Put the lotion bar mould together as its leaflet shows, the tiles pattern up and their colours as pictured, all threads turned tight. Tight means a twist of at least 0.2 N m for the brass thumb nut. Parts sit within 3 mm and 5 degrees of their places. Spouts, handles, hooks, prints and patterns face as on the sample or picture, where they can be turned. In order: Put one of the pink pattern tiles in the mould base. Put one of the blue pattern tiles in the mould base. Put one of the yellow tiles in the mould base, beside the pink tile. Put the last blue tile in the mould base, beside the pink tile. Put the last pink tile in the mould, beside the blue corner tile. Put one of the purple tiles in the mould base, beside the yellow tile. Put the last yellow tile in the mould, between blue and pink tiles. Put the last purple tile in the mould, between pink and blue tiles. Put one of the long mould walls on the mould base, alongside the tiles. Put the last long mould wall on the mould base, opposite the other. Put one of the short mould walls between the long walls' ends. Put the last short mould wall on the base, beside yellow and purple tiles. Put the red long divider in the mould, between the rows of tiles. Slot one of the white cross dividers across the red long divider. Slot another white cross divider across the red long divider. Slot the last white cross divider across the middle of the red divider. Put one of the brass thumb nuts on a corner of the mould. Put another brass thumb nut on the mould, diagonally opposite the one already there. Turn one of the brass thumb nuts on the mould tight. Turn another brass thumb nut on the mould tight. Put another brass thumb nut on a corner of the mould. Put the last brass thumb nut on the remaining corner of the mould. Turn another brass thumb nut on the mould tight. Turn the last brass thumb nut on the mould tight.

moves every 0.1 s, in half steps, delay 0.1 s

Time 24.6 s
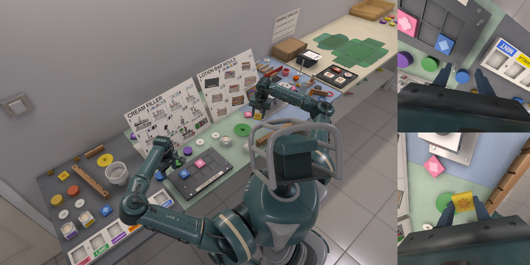C547 R564740497500600500598500479043e630699463 L445742409500600501450501413055e436679334

R423500440500422500500 L409502451498454500500
R425500441500422500500 L411500453500454502500
R425500439500422500500 L409500453500452502500
R422500438500422500500 L409500453498452500500
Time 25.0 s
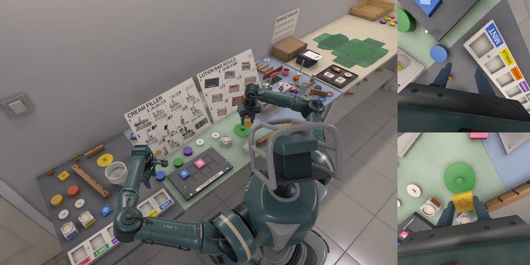C547 R547740483500600501592500539043e619699467 L425742398500600501484501401055e434681323

R423502440500422500500 L409500453498454500500
R423502440498420500500e435494511 L409502453500454500500e499506476
R425500439498422500500 L409502453500454500500e500504482
R425498439500422500500 L410500455500452502500e500504490
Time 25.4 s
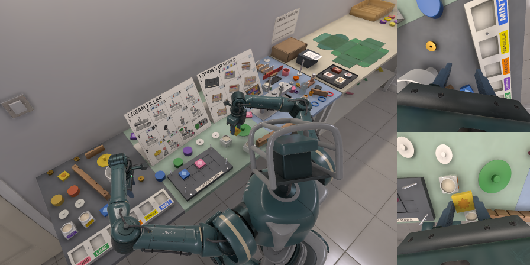C547 R530740469500600500553500585043e604698469 L404742387500600500520500402055e434683318

R425500439500422500500 L410500455500452502500
R425500439500422502500 L412500455500454500500
R425500439498422502500 L421510459498460500500
R425500441498422500500 L433520466498466500500
